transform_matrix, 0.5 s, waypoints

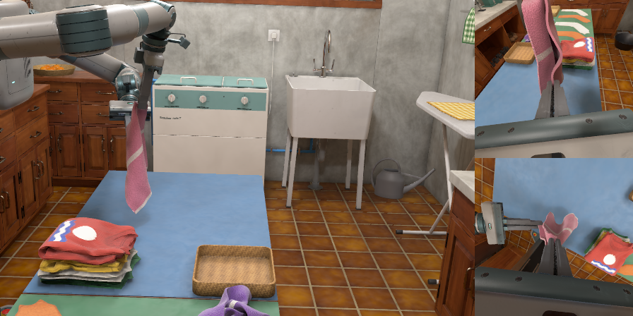R 501 -81 1154, -22 17 -96, 26 -94 -22, 3. L 456 3 1009, 22 -80 -56, -96 -29 5, 3. Base. Camera 773 -1605 1476, 0 96 -30, 100 1 3
right matrix: 0.938 0.264 -0.225 0.501 0.304 -0.938 0.166 -0.081 -0.167 -0.224 -0.960 1.154; gripper: 0.003
left matrix: 0.200 -0.955 0.218 0.456 -0.522 -0.292 -0.802 0.003 0.829 0.047 -0.557 1.009; gripper: 0.003
base: 0.000 0.000 0.000

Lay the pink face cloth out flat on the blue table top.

right matrix: 0.987 -0.139 -0.084 0.488 -0.121 -0.974 0.192 -0.086 -0.108 -0.179 -0.978 1.149; gripper: 0.000
left matrix: 0.144 -0.981 0.133 0.453 -0.682 -0.196 -0.705 0.038 0.717 0.011 -0.697 1.026; gripper: 0.000
